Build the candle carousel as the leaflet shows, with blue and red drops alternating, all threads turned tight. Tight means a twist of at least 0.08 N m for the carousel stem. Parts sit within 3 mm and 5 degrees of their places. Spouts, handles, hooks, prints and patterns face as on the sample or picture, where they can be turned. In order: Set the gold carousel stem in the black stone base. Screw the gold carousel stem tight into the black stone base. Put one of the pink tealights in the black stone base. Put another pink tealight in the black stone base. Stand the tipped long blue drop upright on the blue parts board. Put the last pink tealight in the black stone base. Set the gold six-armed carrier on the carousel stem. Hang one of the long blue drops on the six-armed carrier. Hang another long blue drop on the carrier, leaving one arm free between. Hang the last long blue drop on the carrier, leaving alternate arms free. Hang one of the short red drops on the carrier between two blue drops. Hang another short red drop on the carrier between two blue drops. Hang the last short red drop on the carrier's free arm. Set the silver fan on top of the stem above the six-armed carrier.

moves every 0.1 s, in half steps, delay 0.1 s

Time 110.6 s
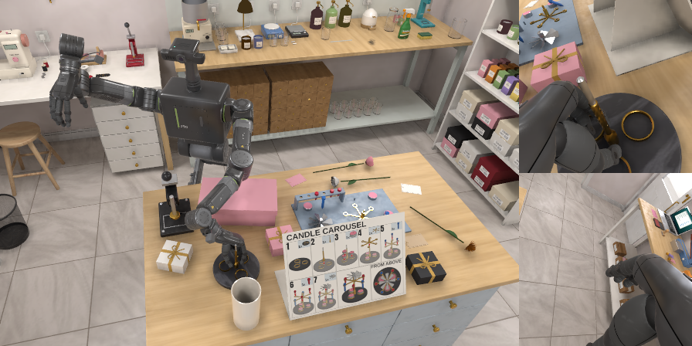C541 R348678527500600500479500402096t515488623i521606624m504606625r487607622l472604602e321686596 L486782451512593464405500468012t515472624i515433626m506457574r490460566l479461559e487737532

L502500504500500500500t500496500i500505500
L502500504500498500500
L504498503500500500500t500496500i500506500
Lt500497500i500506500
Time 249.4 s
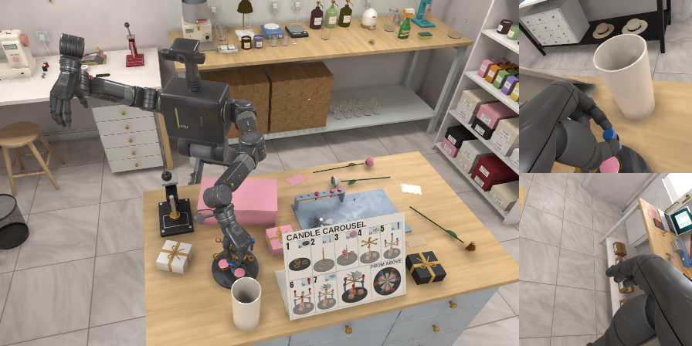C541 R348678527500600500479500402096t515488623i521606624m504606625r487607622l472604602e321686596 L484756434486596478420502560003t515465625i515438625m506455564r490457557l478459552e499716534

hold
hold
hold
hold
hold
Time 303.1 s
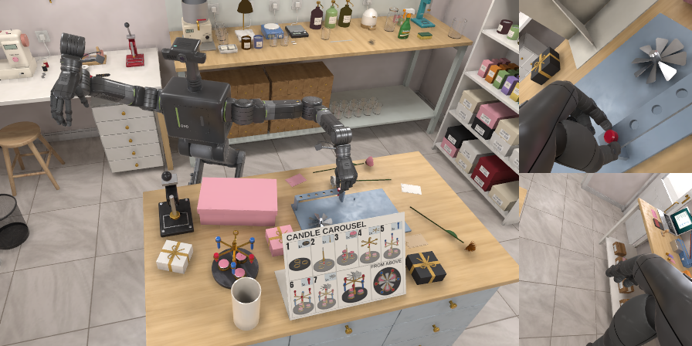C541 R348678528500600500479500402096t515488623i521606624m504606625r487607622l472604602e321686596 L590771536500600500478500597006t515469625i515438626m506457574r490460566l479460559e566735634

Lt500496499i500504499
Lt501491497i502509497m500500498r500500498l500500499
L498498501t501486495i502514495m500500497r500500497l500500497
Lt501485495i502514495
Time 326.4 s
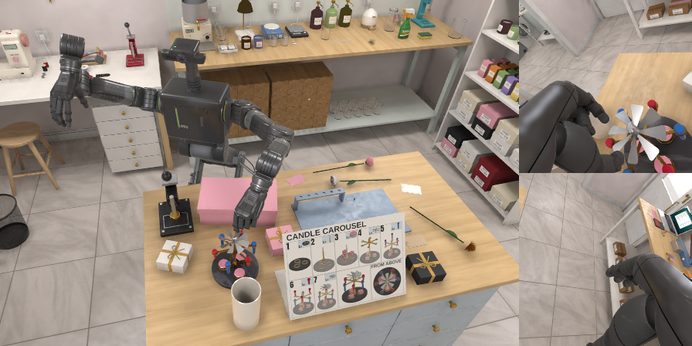C541 R348678527500600500479500402096t515488623i521606624m504606625r487607622l472604602e321686596 L493731453489599502545503589024t515481624i515426625m507457574r490459565l478460558e524713543

L535464515506466512500l500501501
L535486515506468512500
L534514514506468512500
L529554512506472511500e547530525
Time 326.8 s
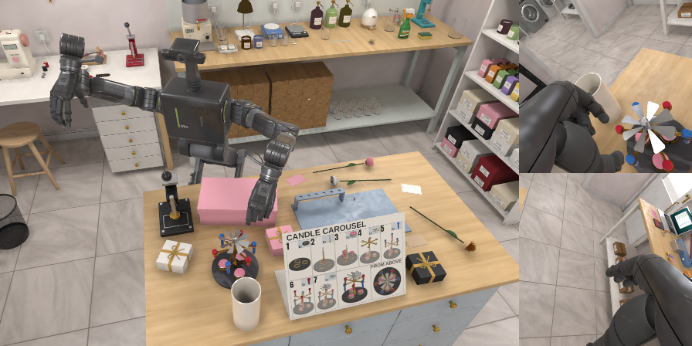C541 R348678527500600500479500402096t515488623i521606624m504606625r487607622l472604602e321686596 L500726456480598503522501598024t515481624i515426625m507457574r490460566l478461559e529711546

L523586509504480507500e551540528
L514598506502488504500e540546524
L506592503499494503500e529540516
L500572504
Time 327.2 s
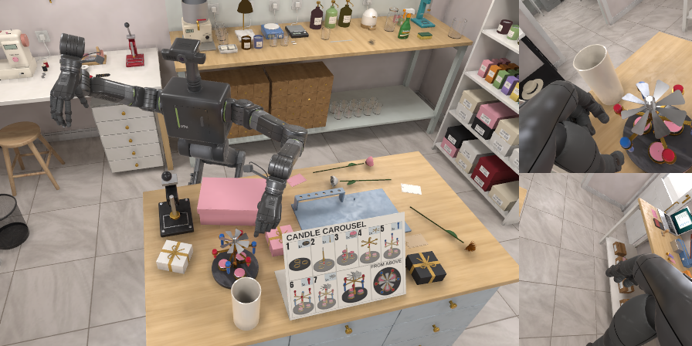C541 R348678527500600500479500402096t515488623i521606624m504606625r487607622l472604602e321686596 L504743457475597502508500600024t515481624i515426625m507457574r490460566l478461559e539718552

L498548505501498502500
L497522504
L498504501500500500500
hold
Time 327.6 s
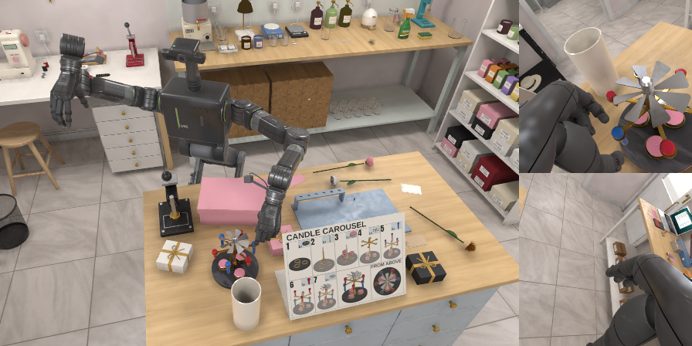C541 R348678527500600500479500402096t515488623i521606624m504606625r487607622l472604602e321686596 L504753457474597502507500600024t515481624i515426625m507457574r490460566l478461559e542723553

hold
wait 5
L498510501
L498524501
L500530500
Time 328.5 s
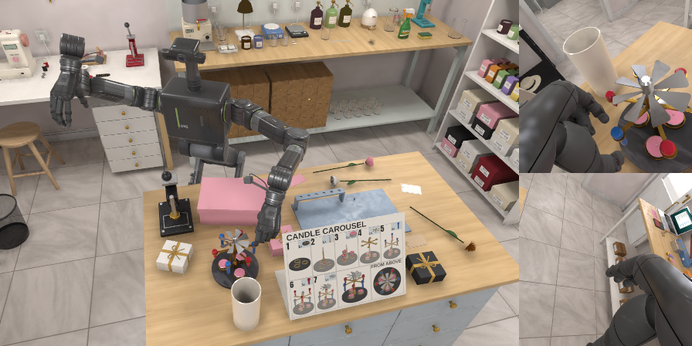C541 R348678527500600500479500402096t515488623i521606624m504606625r487607622l472604602e321686596 L504754457474597502507500600024t515481624i515426625m507457574r490460566l478461559e541723553

L499524503
L498518505
L496510509
L497502511
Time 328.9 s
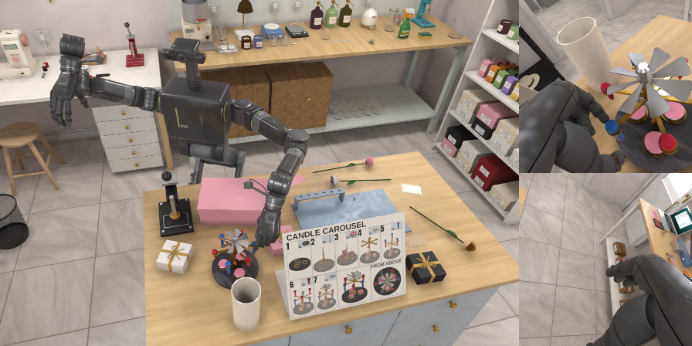C541 R348678527500600500479500402096t515488623i521606624m504606625r487607622l472604602e321686596 L504760457474597502507500600024t515481624i515426625m507457574r490460566l478461559e542726554

L498498513
L498498514
L498498514
L498498513
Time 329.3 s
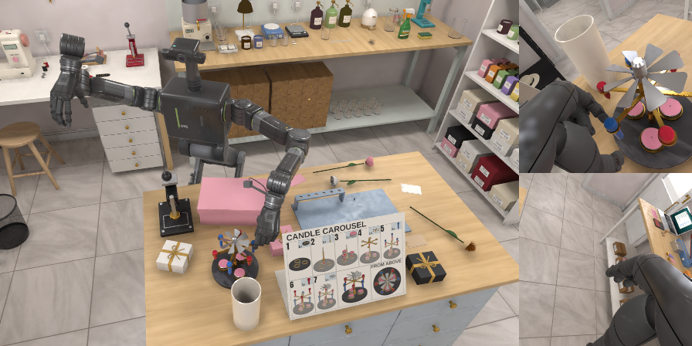C541 R348678527500600500479500402096t515488623i521606624m504606625r487607622l472604602e321686596 L504760459474597502507500600024t515481624i515425625m507457574r490460566l478461559e544726555

L497496511
L497496511
L497496511
hold
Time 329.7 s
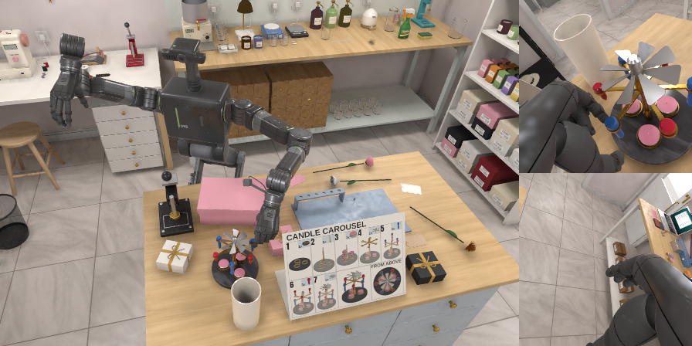C541 R348678527500600500479500402096t515488623i521606624m504606625r487607622l472604602e321686596 L503760461474597502507500600024t515481624i515425625m507457574r490460566l478461559e545726557

hold
L499498503
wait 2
L499496503t500501500
L503490501t500506500i500494500
L506480499t500508500i500493500
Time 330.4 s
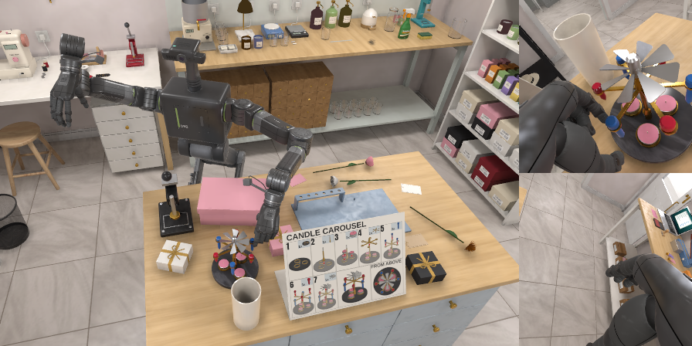C541 R348678527500600500479500402096t515488623i521606624m504606625r487607622l472604602e321686596 L503760462474597502507500600024t515481624i515425625m507457574r490460566l478461559e546726557

L513466504
L518456513
L522452525t500501500
L521452536
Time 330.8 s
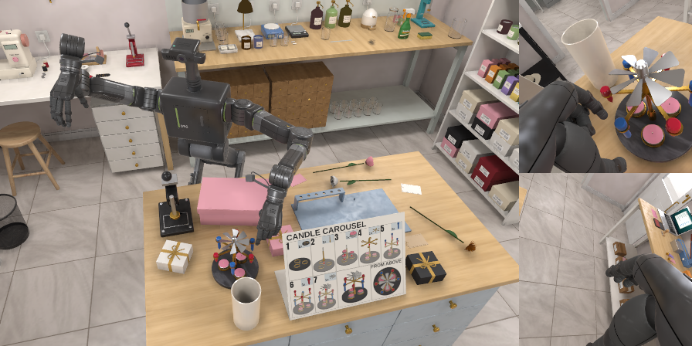C541 R348678527500600500479500402096t515488623i521606624m504606625r487607622l472604602e321686596 L506754462474597502507500600035t515488624i515419625m507457574r490460566l478461559e546725558

L521450552
L520446569
L520446577e539488552
L520448577
